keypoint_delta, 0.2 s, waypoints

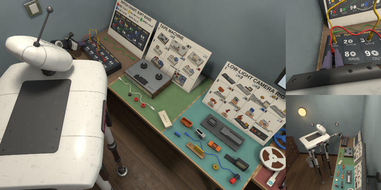R -467 1054 1235, 57 49 65, 75 0 -66, 11. Base. Camera 1129, -1 82 58, 100 1 0

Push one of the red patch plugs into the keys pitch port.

R500499501488506507508505490 B500500500
